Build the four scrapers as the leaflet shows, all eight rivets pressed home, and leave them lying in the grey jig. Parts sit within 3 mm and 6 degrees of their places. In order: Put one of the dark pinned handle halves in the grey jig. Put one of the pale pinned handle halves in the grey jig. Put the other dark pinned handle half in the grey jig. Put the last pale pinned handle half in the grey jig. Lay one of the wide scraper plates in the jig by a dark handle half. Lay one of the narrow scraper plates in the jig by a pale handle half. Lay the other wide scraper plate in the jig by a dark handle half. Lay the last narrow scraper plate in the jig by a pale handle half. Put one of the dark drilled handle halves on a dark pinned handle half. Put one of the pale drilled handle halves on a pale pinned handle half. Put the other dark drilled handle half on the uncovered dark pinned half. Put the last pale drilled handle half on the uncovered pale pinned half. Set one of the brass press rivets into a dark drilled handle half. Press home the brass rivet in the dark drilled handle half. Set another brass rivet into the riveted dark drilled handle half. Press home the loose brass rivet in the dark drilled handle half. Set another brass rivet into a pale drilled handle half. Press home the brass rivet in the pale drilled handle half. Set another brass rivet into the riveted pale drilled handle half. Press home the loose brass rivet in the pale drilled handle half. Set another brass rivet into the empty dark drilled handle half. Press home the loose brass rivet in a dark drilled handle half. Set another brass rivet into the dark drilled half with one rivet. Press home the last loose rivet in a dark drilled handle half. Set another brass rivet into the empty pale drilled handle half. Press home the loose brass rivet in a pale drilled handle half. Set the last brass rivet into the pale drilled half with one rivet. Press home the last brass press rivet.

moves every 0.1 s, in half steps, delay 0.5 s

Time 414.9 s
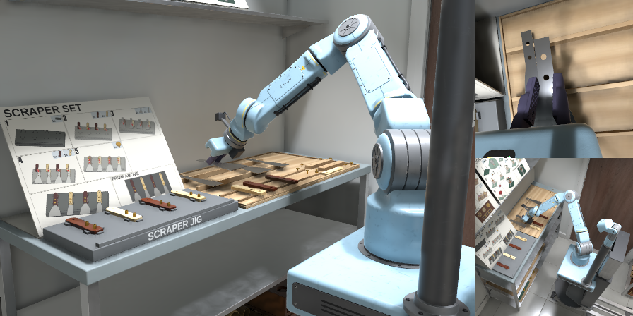C512 R482577584446571546565500576020e572493544

R474500396e444492485
R468500399e431490479
R460500401e419488472
R452502405e412492468
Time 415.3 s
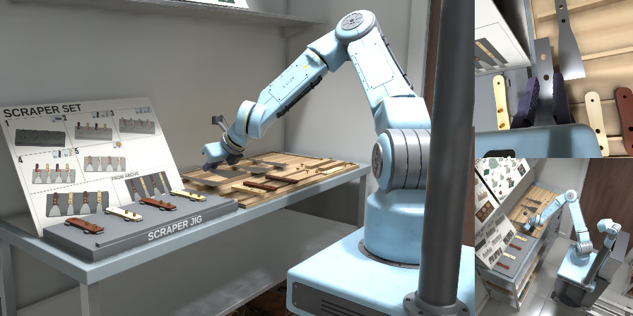C512 R480577560446571546565500576020e571490542

R447502407e408496463
R442500411501500498500e410500460
R436500417e412504456
R433500417e414508453
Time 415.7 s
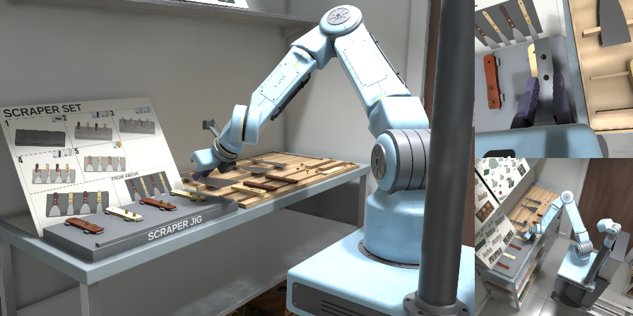C512 R475577538446571546565500576020e559488538

R431500416e416510449
R431500416e422514448
R432500419e425516446
R435504421e430520446
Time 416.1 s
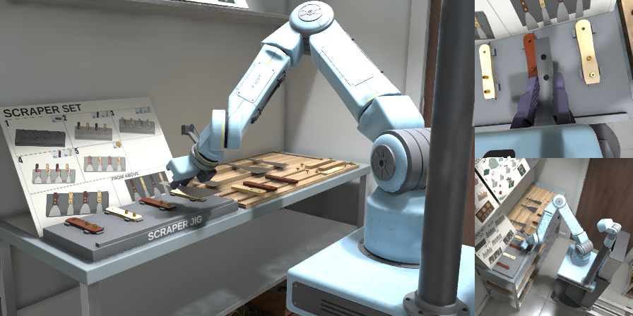C512 R463577517446571546565499576020e539487530

R442512423e433526448
R454522433e441530455
R470528445500498500500e452530464
R485522467
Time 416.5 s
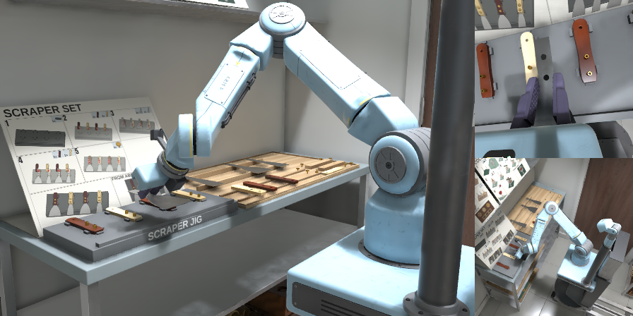C512 R448577499447571546565499576020e521489519

R494510487
hold
R500500500
hold
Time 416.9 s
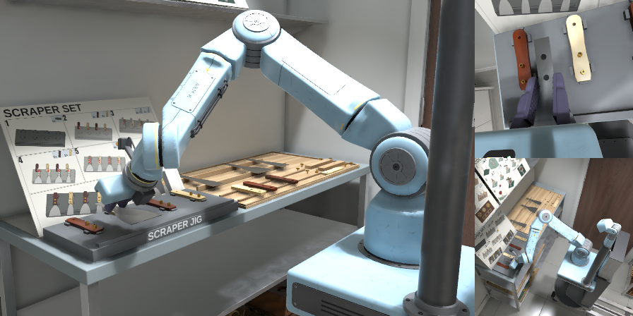C512 R436580483447571546565499576020e506495508

R489504495
R471508487500498500500
R472510485
R486508492
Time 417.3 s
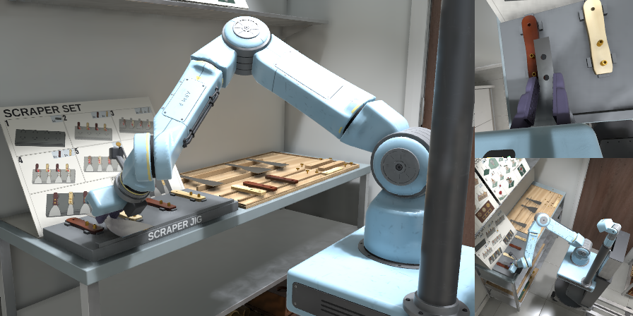C512 R434583478446571546564499577020e502498505

R498504499
R500504500
R500504500
R500506500
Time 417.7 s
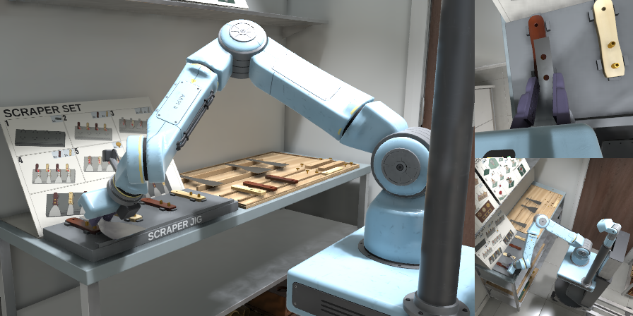C512 R430584477446571546564499577020e500499503

hold
hold
R501502498500500500511
hold
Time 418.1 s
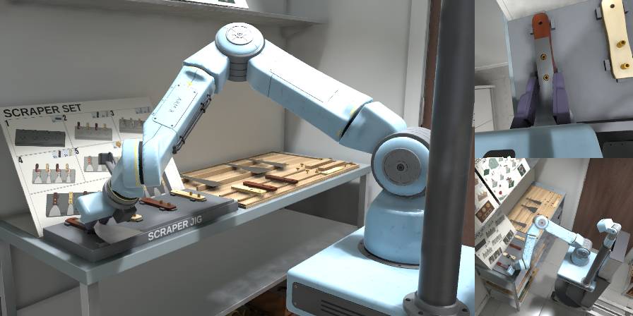C512 R429585476446571545563499577020e499501503

hold
R500502500
hold
R499486502e506496506
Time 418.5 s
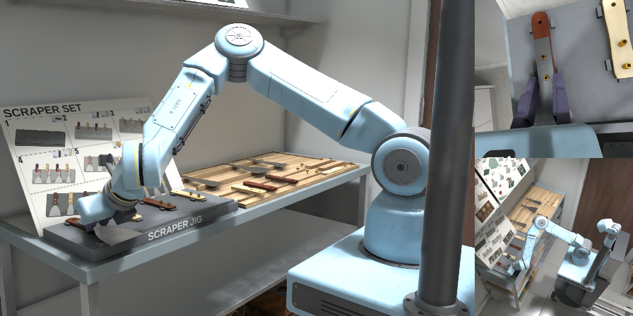C512 R429586476446570545563499577020e498501502

R501462503e517478506
R517454522e535464516
R541464548e551460536
R560480571e562464552
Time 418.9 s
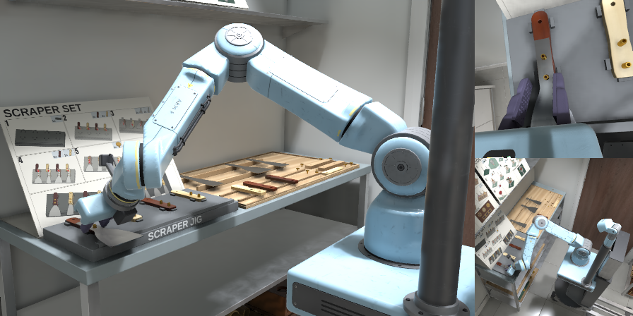C512 R429586476446570546563499577032e498501502

R566492580e568470558
R568498581e569478556
R568500581e572482555
R570500582e576484556
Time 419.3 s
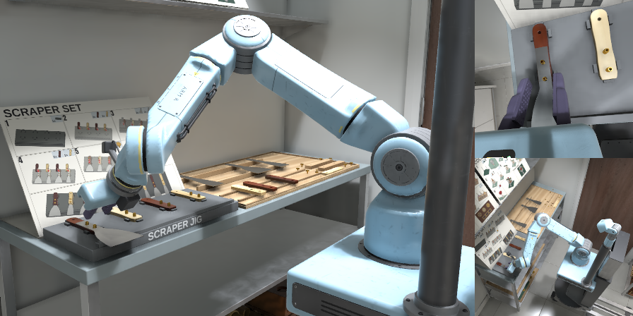C512 R432579479445570545563499577032e502497504

R569500584e580486553
R567500583500502500500e583490548
R568500581e587492546
R570500582e592494542
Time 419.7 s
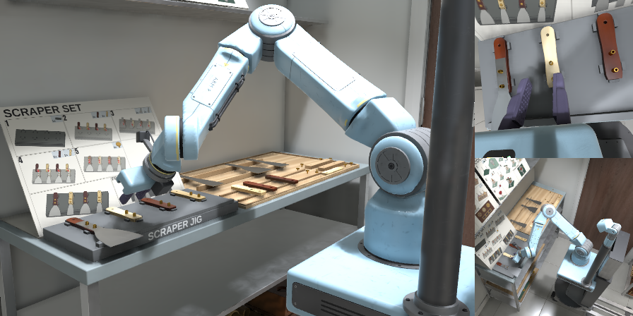C512 R446577496446570546563499577032e517491516

R570500582e596496539
R568500581499500502500
R569500584
R567500583
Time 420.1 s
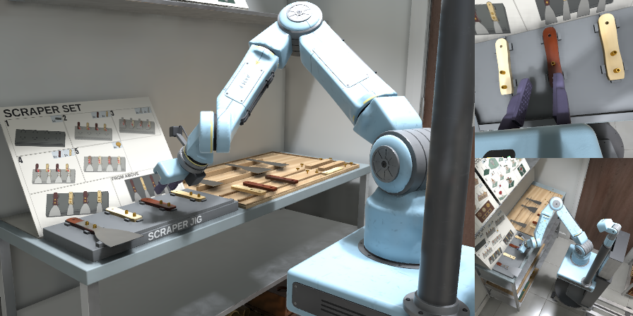C512 R461577514446571546564499577032e534488528

R565500582e595506518
R558500589500502500500e587510515
R544500597e569512509
R514502597
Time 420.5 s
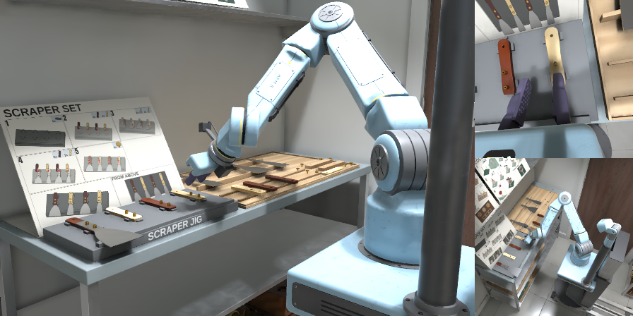C512 R477577532446570545564500577032e555487536

R483500597
R453500589
R434500579
R423502573
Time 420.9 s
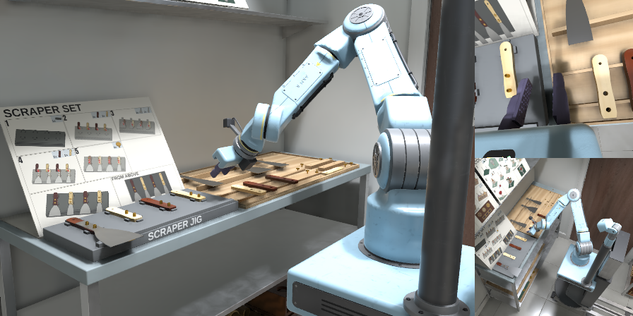C512 R490577551446571546564500577032e576488540

R419502568e423522507
R432510555e435530510
R452526537
R475528518
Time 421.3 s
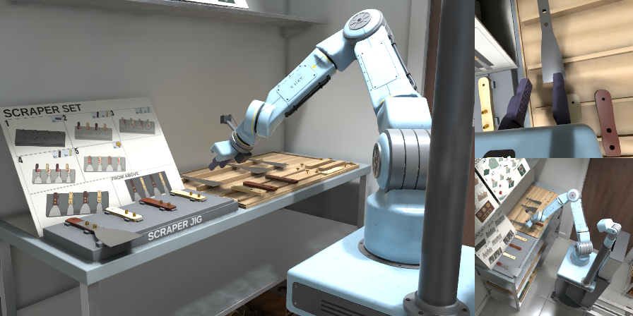C512 R484577572446571546564500577032e577490542

R490514505
hold
hold
R500504500
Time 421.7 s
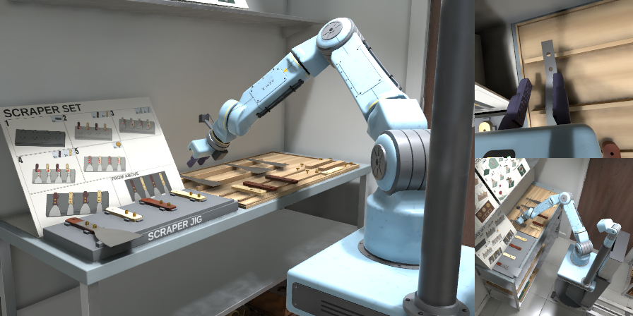C512 R469579586446571546564500576032e561495544

R501518503
R501534505
R501538503
R502530501
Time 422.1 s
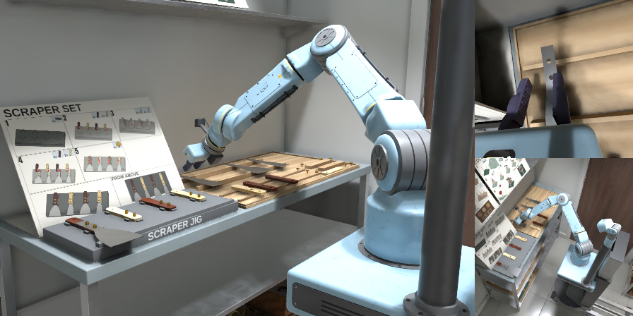C512 R467581587446570546564500576032e558499545

R500516500
R500506500
hold
R500500500500500500468
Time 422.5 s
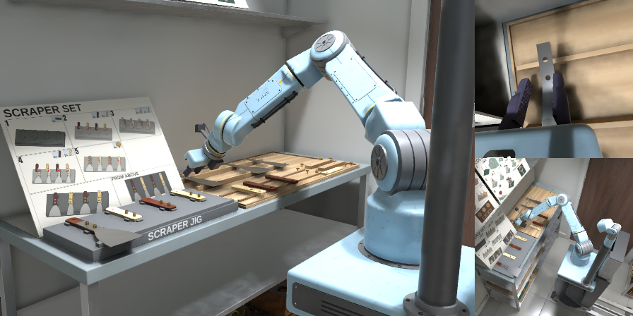C512 R467586588446571546565500576032e558502547

hold
hold
hold
hold
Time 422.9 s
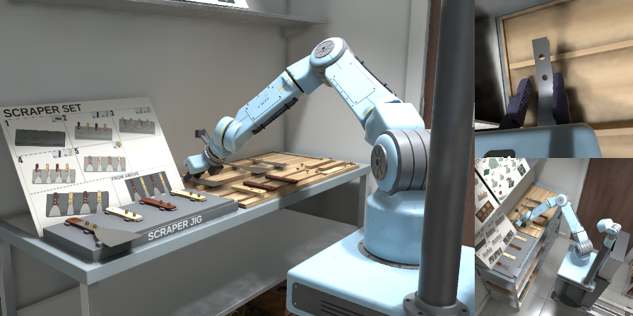C512 R467589588446570546564500576032e558506550

hold
R500496500
R500472500
R505448496
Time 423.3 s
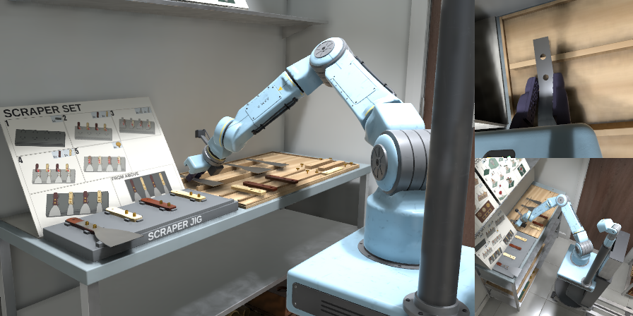C512 R467589588446570546564500576021e558506550

R525442478
R548452459
R568472445e568460485
R576490436e577476493
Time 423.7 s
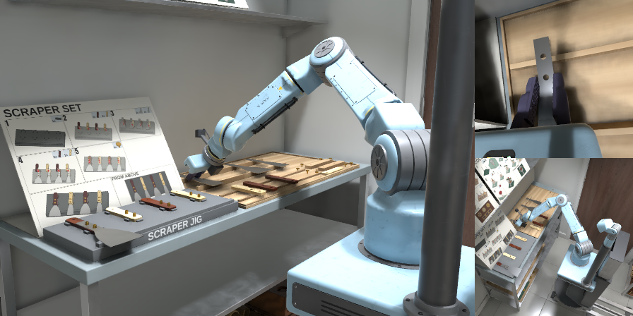C512 R467589588446570546564500576020e558506549

R577498430e575484492
R573500422e566484488
R553500415e547484489
R531500406e516486489
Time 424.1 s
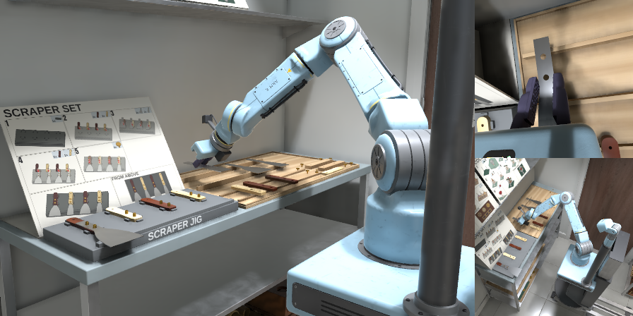C512 R474577582446570546564500576020e563494544

R499500401e477486491
R473500402e444488492
R449502406e419492491
R438502413e404496489
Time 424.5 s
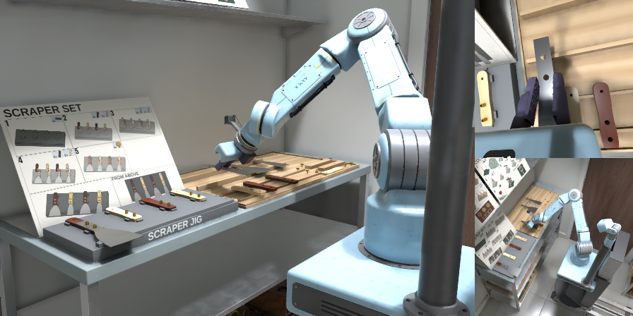C512 R490577565446570546564500576020e579490542

R431500416e398496483
R430500418e398498476
R430500418e399500469
R431500416e403500463
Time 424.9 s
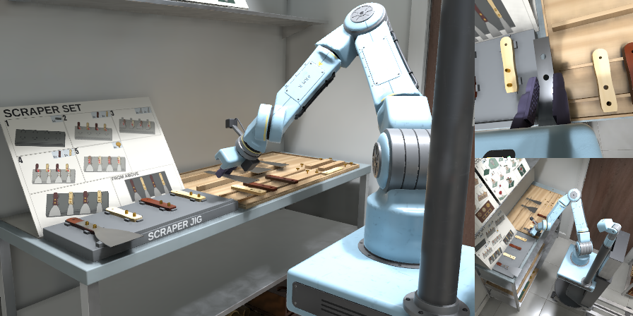C512 R489577544446570546564500576020e576487540

R431500416498500499500e405504459
R430500418e409506454
R432500419501500498500e412508452
R435504421e419514453
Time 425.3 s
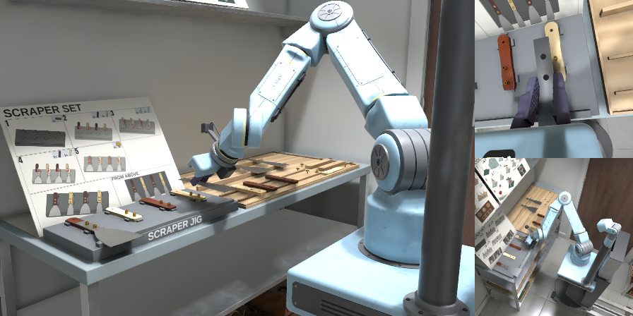C512 R474577526446570546565500576020e555486536

R452522440
R471536466
R488526486
R498510496
